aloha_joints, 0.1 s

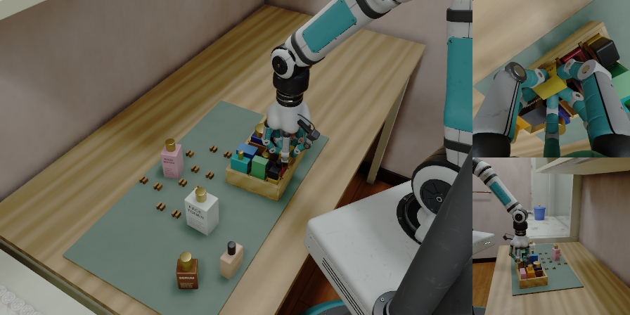R joints -16 10 131 -2 41 -21, 425 99 850, -3 -3 -100, 78 62 -4, 20, tips 0 -19 145, 24 -8 146, 8 15 144, -9 15 144, -26 -9 146. Torso joints 581. Base. Camera -215 538 1545, 66 -31 -69, -42 -91 1
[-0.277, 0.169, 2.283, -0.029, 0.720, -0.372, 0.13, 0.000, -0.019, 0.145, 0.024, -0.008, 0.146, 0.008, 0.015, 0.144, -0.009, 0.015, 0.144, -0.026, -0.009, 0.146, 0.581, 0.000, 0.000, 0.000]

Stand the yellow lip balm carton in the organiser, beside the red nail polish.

[-0.279, 0.172, 2.286, -0.030, 0.715, -0.368, 0.04, 0.000, -0.020, 0.145, 0.024, -0.008, 0.147, 0.009, 0.015, 0.144, -0.010, 0.015, 0.144, -0.026, -0.009, 0.147, 0.581, 0.000, 0.000, 0.000]
